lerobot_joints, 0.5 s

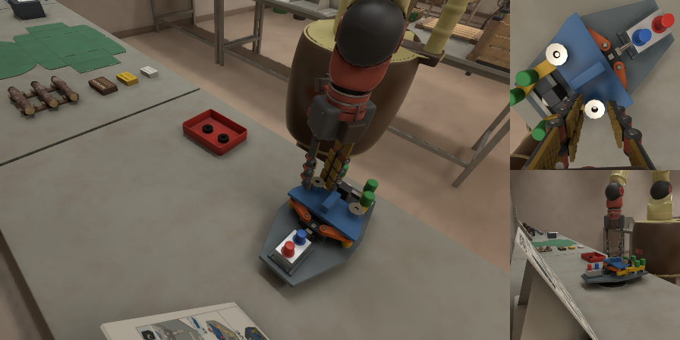R joints -18 14 42 98 1 26 -36, 491 149 120, 0 0 -100, 80 -59 -1, 36. Torso joints 273. Base. Camera 888 255 504, -60 -39 -70, -61 79 8
{"j1.pos": -17.7, "j2.pos": 13.5, "j3.pos": 42.4, "j4.pos": 97.9, "j5.pos": 0.7, "j6.pos": 26.1, "j7.pos": -36.4, "grip.pos": 27, "t1.pos": 273.3, "forward.pos": 0.0, "left.pos": 0.0, "turn_left.pos": 0.0}

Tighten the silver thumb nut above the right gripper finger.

{"j1.pos": -18.0, "j2.pos": 13.4, "j3.pos": 42.7, "j4.pos": 97.8, "j5.pos": -0.2, "j6.pos": 26.0, "j7.pos": -98.4, "grip.pos": 27, "t1.pos": 273.3, "forward.pos": 0.1, "left.pos": -0.1, "turn_left.pos": 0.0}
